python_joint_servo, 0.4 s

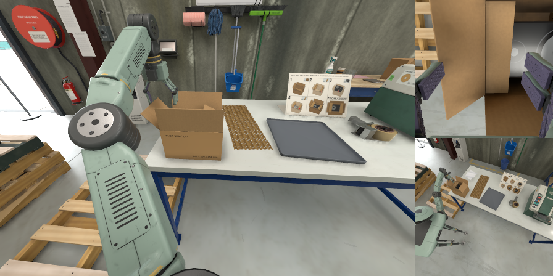R joints -30 117 73 42 81 113 -3, 849 49 246, 13 -5 -99, -27 -96 1, 100. Torso joints 607. Base. Head -12 35. Camera 242 -18 454, 80 -17 -57, -21 -98 0
arm.servo_j([-0.522, 2.050, 1.282, 0.741, 1.421, 1.968, -0.059])
arm.gripper.move(0.100)
torso.move(0.607)
base.move(0.000, 0.000, 0.000)
head.move(-0.208, 0.610)

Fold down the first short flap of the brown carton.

arm.servo_j([-0.610, 1.980, 1.280, 0.888, 1.421, 1.903, -0.101])
head.move(-0.209, 0.610)
